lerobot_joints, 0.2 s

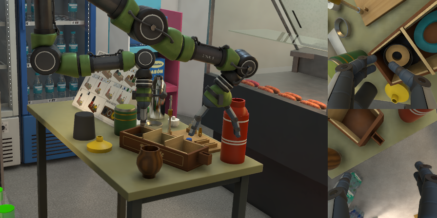R joints -15 51 25 10 -115 16, 629 -58 161, 0 0 -100, 100 0 0, 126, tips 0 -75 146, 12 74 147, -12 74 147. L joints 1 -6 103 18 -97 88, 427 248 102, 2 37 -93, -4 -93 -37, 24, tips 0 21 145, 12 -20 146, -12 -20 146. Torso joints 768. Base. Camera 250 -1534 666, 14 95 -28, 99 -13 5
{"right_j1.pos": -14.8, "right_j2.pos": 51.0, "right_j3.pos": 25.4, "right_j4.pos": 10.4, "right_j5.pos": -115.1, "right_j6.pos": 15.9, "right_grip.pos": 100, "right_thumb_x.pos": 0.0, "right_thumb_y.pos": -74.8, "right_thumb_z.pos": 145.6, "right_index_x.pos": 11.5, "right_index_y.pos": 73.6, "right_index_z.pos": 146.7, "right_middle_x.pos": -11.5, "right_middle_y.pos": 73.6, "right_middle_z.pos": 146.7, "left_j1.pos": 1.4, "left_j2.pos": -6.1, "left_j3.pos": 103.1, "left_j4.pos": 18.1, "left_j5.pos": -97.4, "left_j6.pos": 88.3, "left_grip.pos": 19, "left_thumb_x.pos": 0.0, "left_thumb_y.pos": 21.4, "left_thumb_z.pos": 145.0, "left_index_x.pos": 11.5, "left_index_y.pos": -19.5, "left_index_z.pos": 146.1, "left_middle_x.pos": -11.5, "left_middle_y.pos": -19.6, "left_middle_z.pos": 146.1, "t1.pos": 767.9, "forward.pos": 0.0, "left.pos": 0.0, "turn_left.pos": 0.0}

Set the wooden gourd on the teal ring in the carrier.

{"right_j1.pos": -14.8, "right_j2.pos": 50.9, "right_j3.pos": 25.5, "right_j4.pos": 10.4, "right_j5.pos": -115.1, "right_j6.pos": 15.9, "right_grip.pos": 100, "right_thumb_x.pos": 0.0, "right_thumb_y.pos": -74.8, "right_thumb_z.pos": 145.6, "right_index_x.pos": 11.5, "right_index_y.pos": 73.6, "right_index_z.pos": 146.8, "right_middle_x.pos": -11.5, "right_middle_y.pos": 73.6, "right_middle_z.pos": 146.8, "left_j1.pos": 0.5, "left_j2.pos": -6.1, "left_j3.pos": 105.5, "left_j4.pos": 20.3, "left_j5.pos": -99.1, "left_j6.pos": 90.7, "left_grip.pos": 37, "left_thumb_x.pos": 0.0, "left_thumb_y.pos": 34.4, "left_thumb_z.pos": 145.1, "left_index_x.pos": 11.5, "left_index_y.pos": -33.5, "left_index_z.pos": 146.1, "left_middle_x.pos": -11.5, "left_middle_y.pos": -33.6, "left_middle_z.pos": 146.1, "t1.pos": 768.0, "forward.pos": 0.1, "left.pos": -0.1, "turn_left.pos": 0.0}
